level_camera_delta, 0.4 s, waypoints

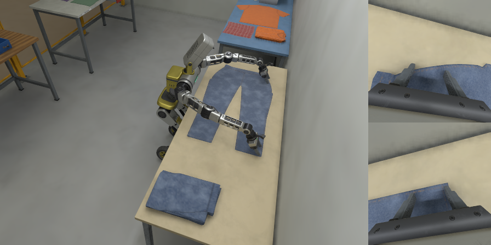R 592 1386 1108, 56 81 -19, -32 0 -95, 72. L 851 1385 1944, 56 81 -19, -32 0 -95, 72. Base. Camera 2205, 3 72 70, 100 -4 0

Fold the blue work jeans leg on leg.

R500506500500500500500 L500506500 B500500500
